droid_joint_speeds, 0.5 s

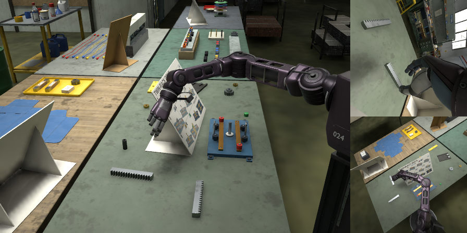R joints 56 89 -58 84 111 -47 -72, 475 -500 155, 34 -30 -89, 66 75 0, 34, tips 13 16 105, 20 62 105, 6 63 105, -8 34 55, -18 33 50. Torso joints 708. Base. Camera 974 387 739, -49 -74 -46, -83 56 -2

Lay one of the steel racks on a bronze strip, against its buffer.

[0.01, -0.61, 0.43, -0.55, -0.55, -0.24, 0.18, 0.57, 0.000, 0.000, 0.000, 0.000, 0.000, 0.000, 0.000, 0.000, 0.000, 0.000, 0.000, 0.000, 0.000, 0.000, 0.000, -0.001, 0.000, 0.000, 0.000]
